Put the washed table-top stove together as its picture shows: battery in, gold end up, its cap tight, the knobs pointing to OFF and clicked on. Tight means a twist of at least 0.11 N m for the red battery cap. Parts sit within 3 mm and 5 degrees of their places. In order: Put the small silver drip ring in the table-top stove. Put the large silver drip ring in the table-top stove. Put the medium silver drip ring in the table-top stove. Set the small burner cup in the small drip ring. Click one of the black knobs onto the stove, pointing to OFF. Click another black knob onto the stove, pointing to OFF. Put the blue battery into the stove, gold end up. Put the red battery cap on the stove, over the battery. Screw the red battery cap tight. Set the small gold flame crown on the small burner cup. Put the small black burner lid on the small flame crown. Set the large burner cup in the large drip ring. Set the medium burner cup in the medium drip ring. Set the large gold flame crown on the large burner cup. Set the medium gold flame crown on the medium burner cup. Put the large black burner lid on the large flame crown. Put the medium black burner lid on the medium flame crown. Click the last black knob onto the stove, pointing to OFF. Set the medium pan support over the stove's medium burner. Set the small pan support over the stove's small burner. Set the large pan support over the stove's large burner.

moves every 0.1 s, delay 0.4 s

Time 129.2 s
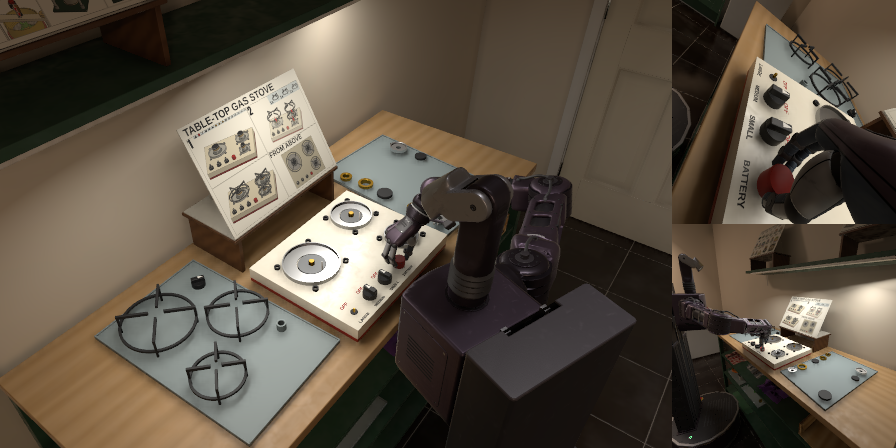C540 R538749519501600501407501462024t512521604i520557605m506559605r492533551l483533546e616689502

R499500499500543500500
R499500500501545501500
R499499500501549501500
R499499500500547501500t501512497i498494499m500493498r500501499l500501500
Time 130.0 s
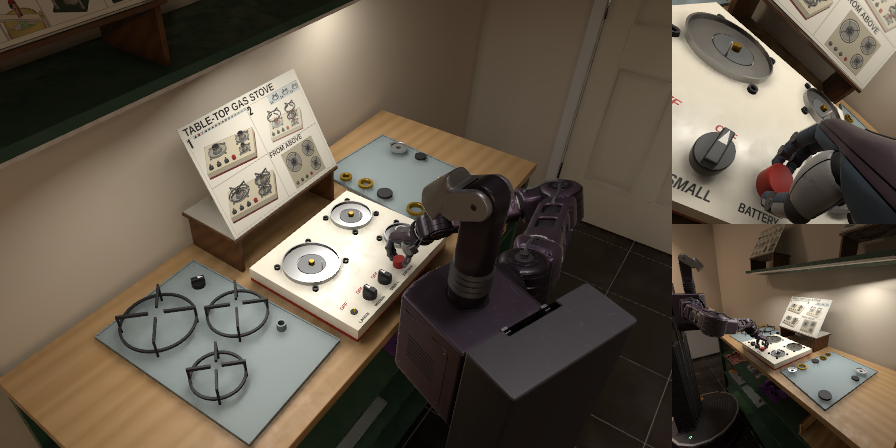C540 R538750519501600500441500581023t514522604i521557605m505558605r492534548l482534543e618691501

R500500498499451499500e521485490
R500499499500454500500t500498500i500502500r500500501l500500501
R499499499500458501500i499501500l500500502
R499499500500459501500t499499500r500500504
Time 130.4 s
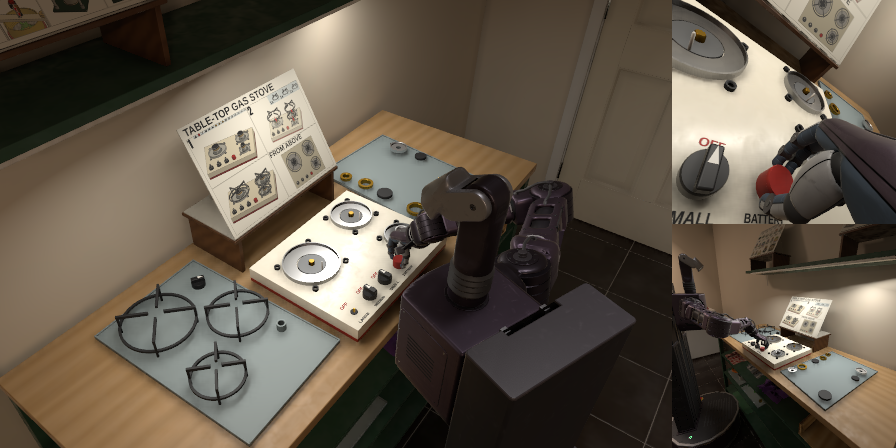C540 R537750519500600500447500585027t514519605i521558605m505559605r492534548l482534543e617692501

R499499500500461501500l501499505
R499499500500459500500
R499499500500455500500r500500502l500500503
R499499499499451500500t500506500i500495500m501495500r500500504l500500502
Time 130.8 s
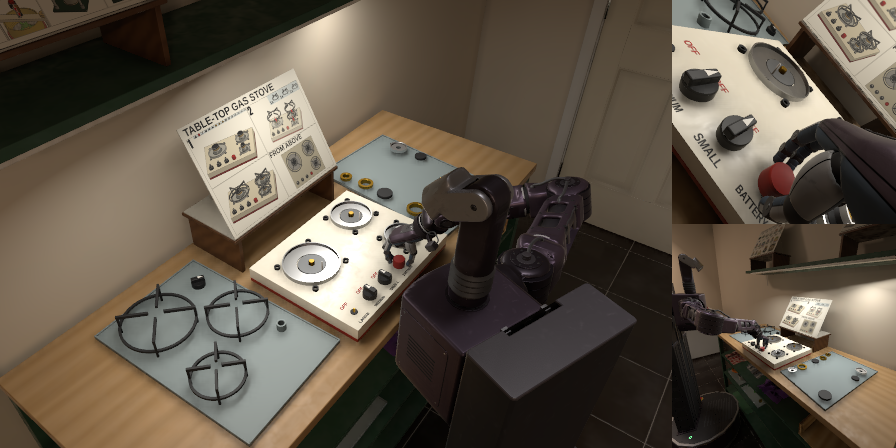C540 R538750518502600500405502531033t513517605i521562605m505563605r492534548l482534544e622687499

R499499499499448500500
R499499499500460501500t500506500i500495500m500495500
R500499499500483500500t500501500i500495500m500499500
R501500498500510499500t500504499i499498500m500498499e507495498
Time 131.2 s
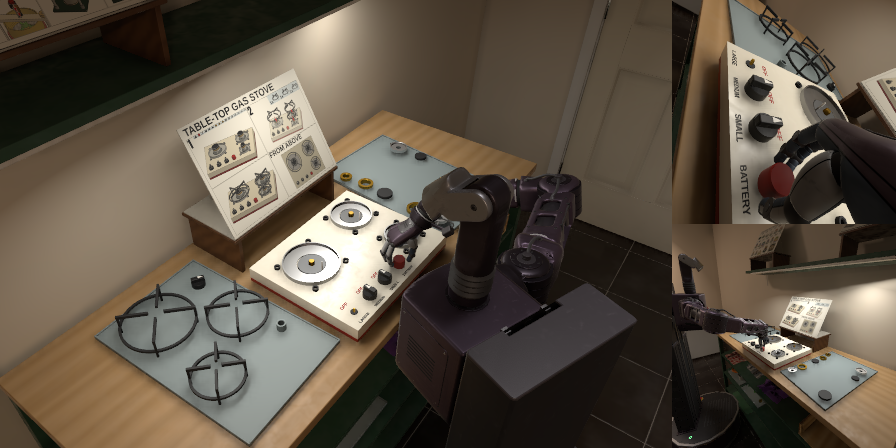C540 R538750519501600501405501470034t513516605i520562605m505563605r492534552l482533549e617688502

R500500498501535499500t500512497i499495499m500495498r500500498l500500499
R500499499501548500500t501518495i498493498m500491497l501500498
R500499499500549501500t502519494i499492497r500500497
R499500499500546501500i499491497m500490497l501500498
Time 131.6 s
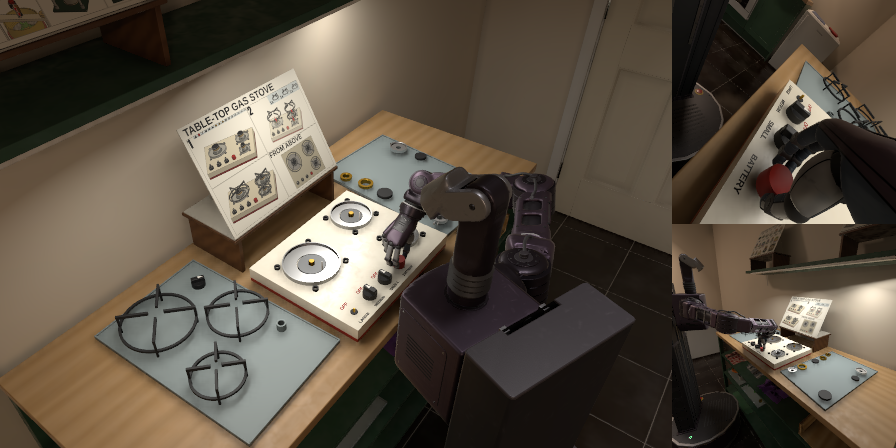C540 R538750519500600500434500425026t513520605i520558606m505559606r492534555l482533550e607691506

R499500499500542501500t503517495r500500498l500500498
R499499499500540501500r500500498l500500498
R499499499500539500500r500500498l500500498
R499499499500541500500
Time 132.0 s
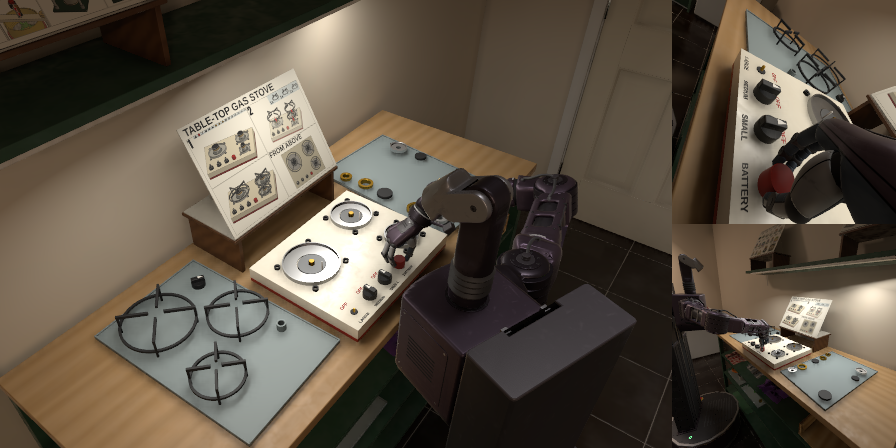C540 R538750519501600500403501476024t512522604i520558605m505559605r492534554l483533548e618688501

R499499499501543501500r500500498l500501498
R499499500501548501500
R499499500501551501500e473508514
R499498500501536500500r499501498l500501499
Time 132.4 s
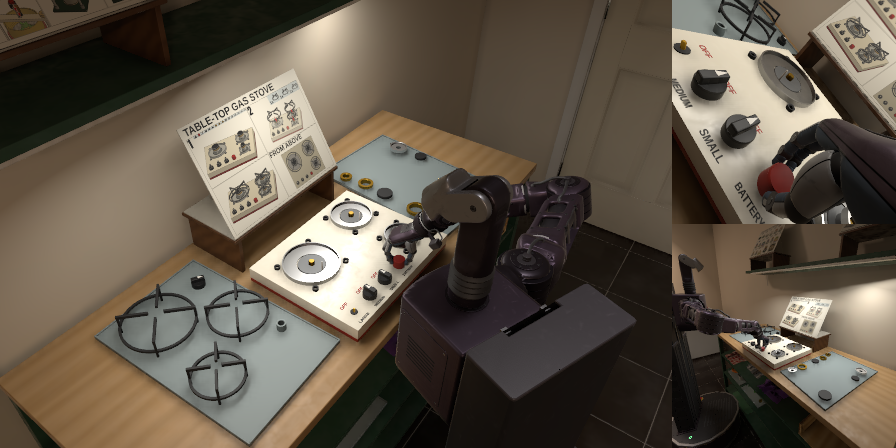C540 R538750519501600500407501536023t513522604i521558605m506559605r492534551l482533546e622687499

R499498500500514500500
R499499500500503500500
hold
Rt501515496i498493499m499493498r500501499l500501499
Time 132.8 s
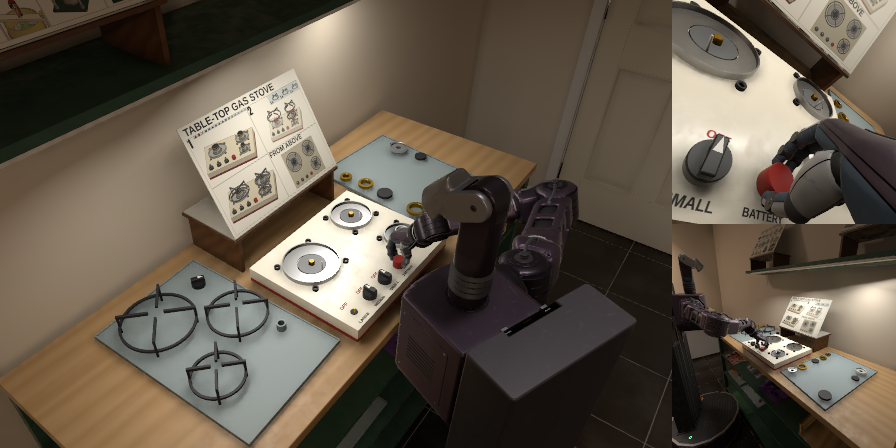C540 R538750519500600500453500588023t513522604i521558605m506558605r492533549l482534544e615691502

R499498500500498500500t500506499i499497500m500497499l500500499
R499499500500495500500t500499500i500501500m500501500r500499500l500500501
R500499499500479499500t500497500i501503500m501503500r500499501l500499501
R500499499500459499500t500496500i501505500m500505500
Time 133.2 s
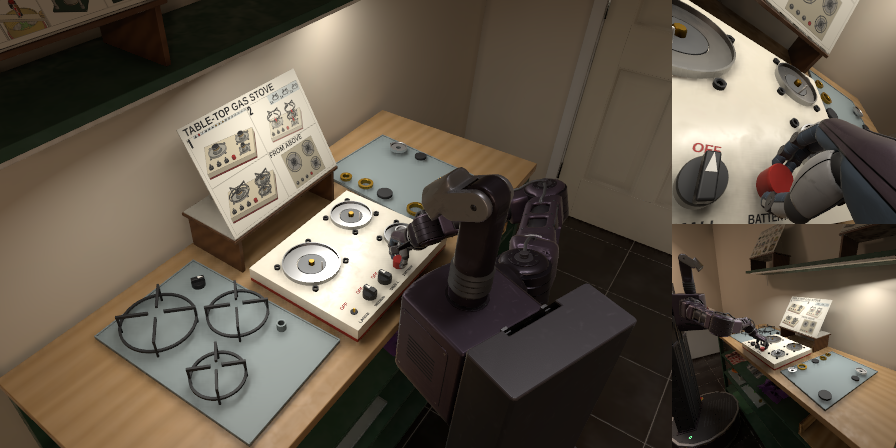C540 R537750519500600501464499593023t513521604i521557605m506558605r491534548l482535543e613692504

R500500498499451500500
R500500498499453500500m500503500e516488492
R500499499500457500500i499501500r500500503l501499502
R500499500500460501500l501499503
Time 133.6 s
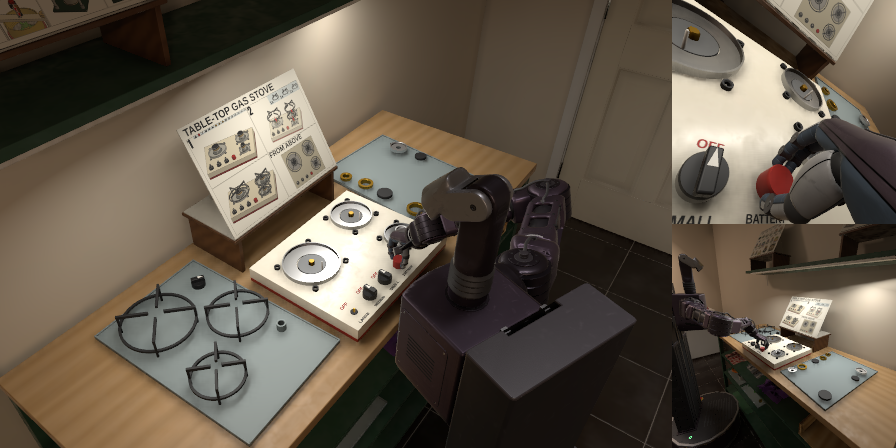C540 R537750519501600500451500587027t514519605i521558605m506559606r492534548l482535544e615691502

R500499500500462501500r500499503
R499499500500461500500r500500504
R499499500500458500500t499500500m499500500l500500501
R499500499499454500500t499506500i500494500m499494500r500501504l500500503
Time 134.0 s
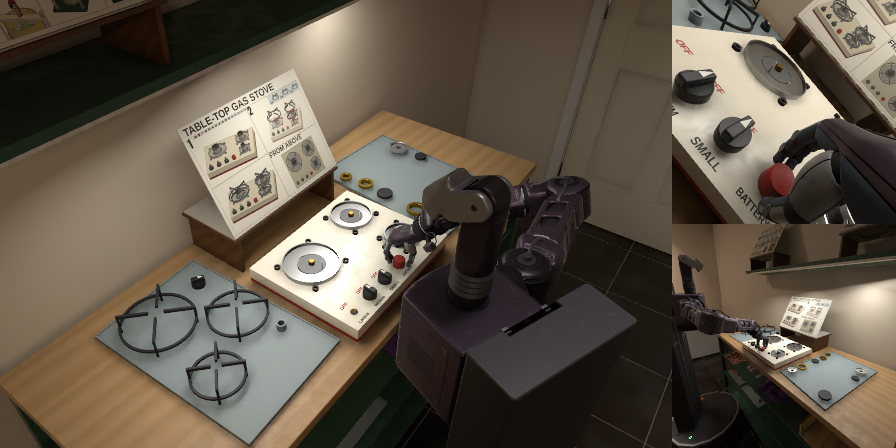C540 R538750518502600500407501535034t513516605i521562606m506563606r492534549l482534544e622686499

R499500498499450500500
R499499498500451500500t500506500i500494500m500494500
R500499499500469500500t500505500i500499500m500500499l500500501e477501509
Rt500507498i499496499m500497498r500500499
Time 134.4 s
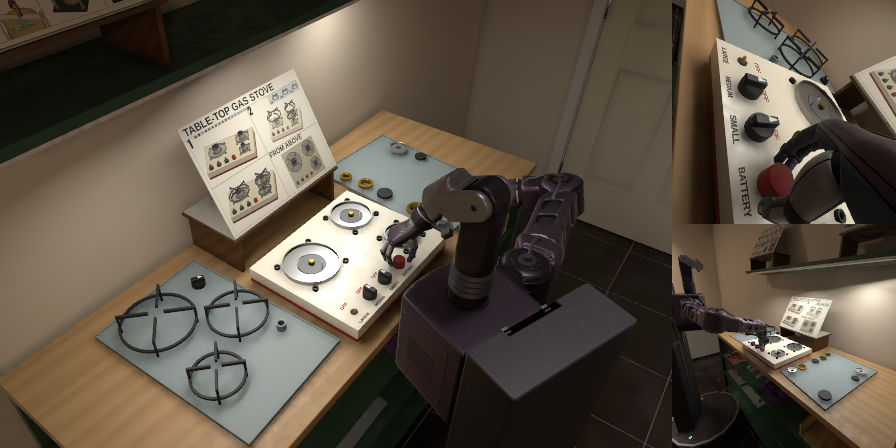C540 R538750519501600501403501477035t513516605i520562606m506563606r492533553l482533547e618687501

R500499498500500500500t500514496i499493498m500494497r500500497l500500498
Rt501519494i498490497m500490497l501500498
hold
Rr500500498l501501498
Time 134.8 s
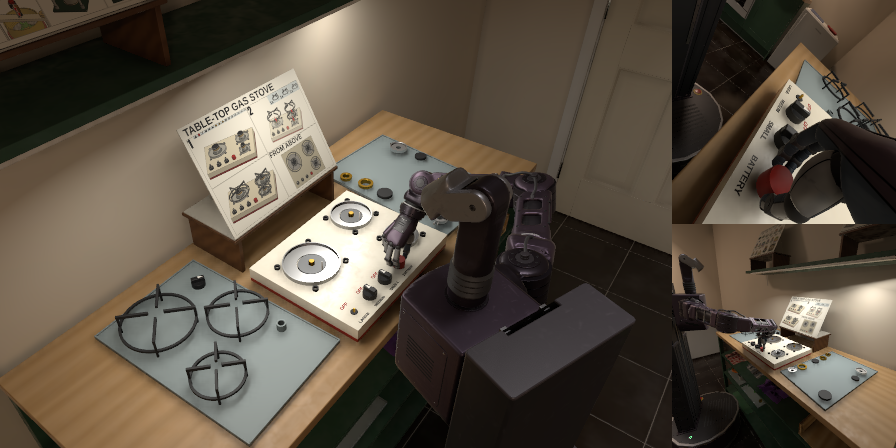C540 R538750519500600500435500424026t513520605i520558606m505559606r492534556l482533550e606689506

Ri499491498r500500498
Rt500517495i500492498m500493498l500500499
R499499499501499500500t500508498i500496499m500497499r500500499
R499500499501497500500t500502500i500499500m501500500r500500504l500499504
R499500499t501512498i499495499m500495499r500500503l500499503
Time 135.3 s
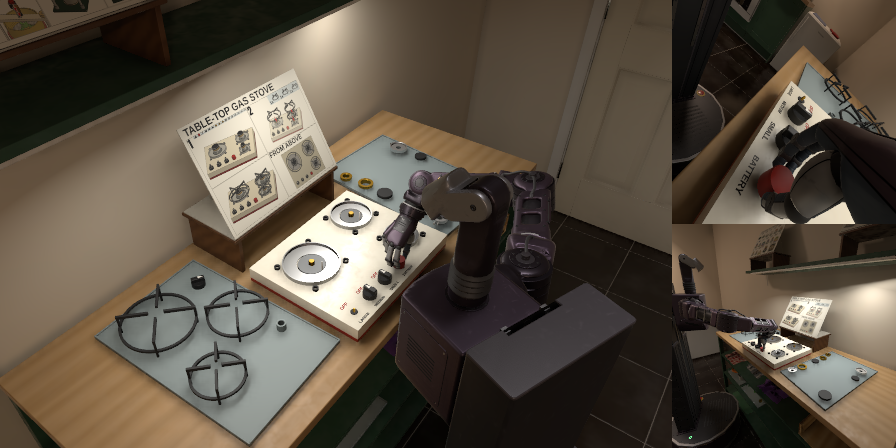C540 R538750519500600500435500424023t513521605i519557605m505558605r492534552l483534547e606689507

R499500499500500500500t501522494i498490498m500491497r500501500l500500501
R499500499500502500500t502528490i498487496m499488496r500500498l500500498
R499500499500504500500i498487496l501500498
R499500499500520500500t502527490i498486496m499487496r500500498l501500498
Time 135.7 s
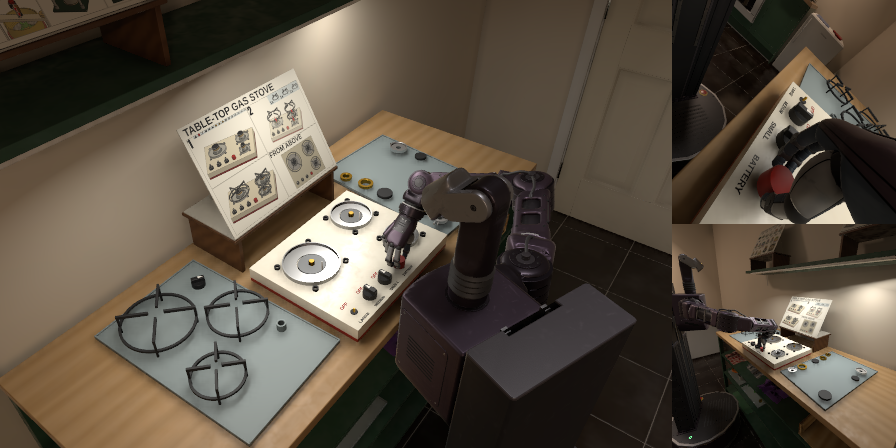C540 R538750519500600500437500423025t513520605i520557605m506558605r492534553l482533548e606689507

R499500499500540500500m500487495r500500498l501501498
R499500499501548500500t501527490r500500498l500500498
R499501500501547500500
R499501500500545501500r500500498l500500498
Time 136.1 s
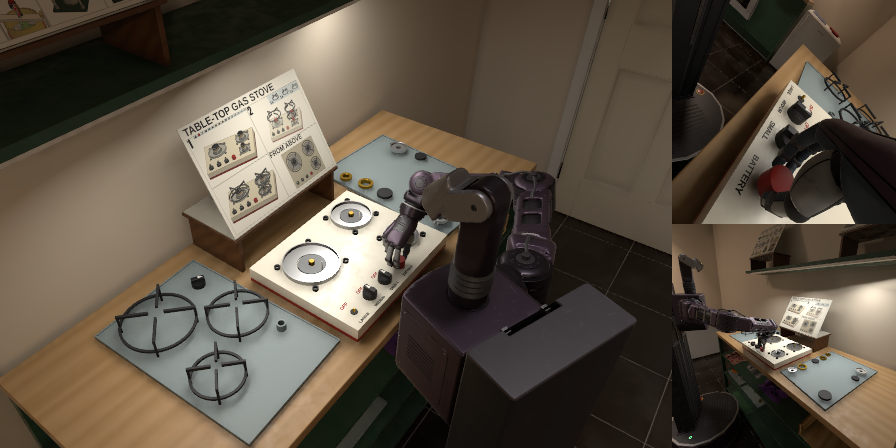C540 R538750519500600500432500427023t514522605i520556605m505557605r492534552l482533547e606689506

R499500500499541501500
R499500499499538500500
R499501499500538500500r500501498l500501499
R499501500500541500500
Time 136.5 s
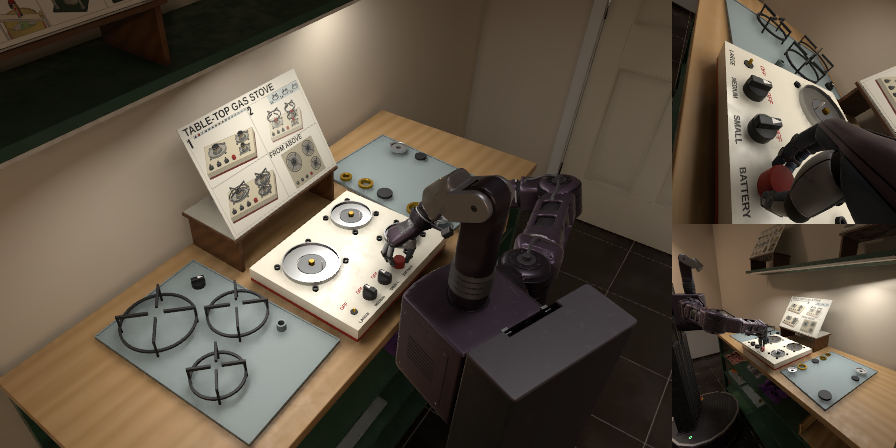C540 R538750519501600501401501488023t514522605i520556606m506557605r492534550l482533545e618687501

R499500501500542501500
R499500501501535501500
R499500501501525500500r499501499l500501499
R500500501500519500500e488500506
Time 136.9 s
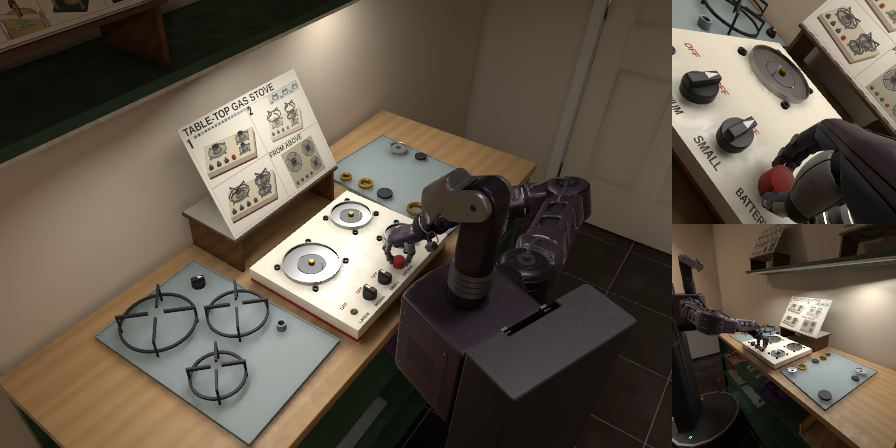C540 R537750518501600500411501545023t512522605i520556606m506558605r492535548l482534544e622687499

R500500501500518500500
R500500501500518500500
R500500500500517500500t502522493i499489497m499489496
Rt501509498i500496499m500496499
